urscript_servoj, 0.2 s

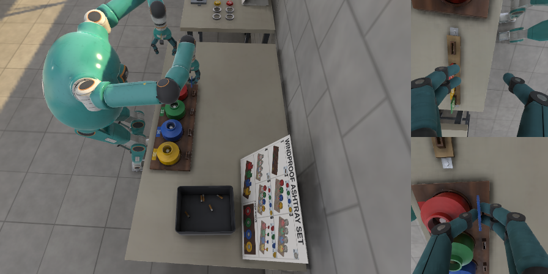R joints 121 51 -85 98 102 -83 87, 500 -63 97, 1 1 -100, 97 -25 1, 0, tips 0 -9 145, 12 7 146, -12 7 146. L joints 108 64 -58 124 -75 99 -106, 392 127 147, -1 0 -100, -98 20 1, 72, tips 0 49 146, 12 -41 147, -12 -39 147. Torso joints 401. Base. Camera 420 -887 992, 8 47 -88, 98 -20 -1
servoj([2.1102, 0.8897, -1.4778, 1.7130, 1.7786, -1.4490, 1.5143]) # right
rq_move(255) # right
set_thumb([0.000, -0.009, 0.145]) # right
set_index([0.012, 0.007, 0.146]) # right
set_middle([-0.012, 0.007, 0.146]) # right
servoj([1.8797, 1.1197, -1.0164, 2.1605, -1.3142, 1.7292, -1.8430]) # left
rq_move(109) # left
set_thumb([0.000, 0.049, 0.146]) # left
set_index([0.012, -0.041, 0.147]) # left
set_middle([-0.012, -0.039, 0.147]) # left
set_torso([0.401])
set_base([0.000, 0.000, 0.0000])

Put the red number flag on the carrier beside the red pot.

servoj([2.0635, 1.0595, -1.4725, 1.7939, 1.7684, -1.4538, 1.4195]) # right
set_thumb([0.000, 0.006, 0.138]) # right
set_index([0.012, -0.004, 0.141]) # right
set_middle([-0.012, -0.004, 0.141]) # right
servoj([1.8142, 1.1196, -1.0513, 2.0238, -1.4215, 1.7144, -2.0393]) # left
rq_move(147) # left
set_thumb([0.000, 0.040, 0.146]) # left
set_index([0.012, -0.029, 0.147]) # left
set_middle([-0.012, -0.027, 0.147]) # left
set_torso([0.402])
set_base([0.000, 0.000, 0.0002])
